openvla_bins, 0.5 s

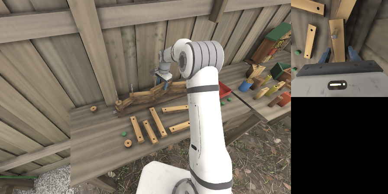R 112 -78 857, 0 67 74, -61 -59 53, 58. Base. Head 16 48. Camera 713, 0 -67 -74

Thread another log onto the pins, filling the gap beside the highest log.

144 137 80 129 112 110 134 128 128 128 128 128
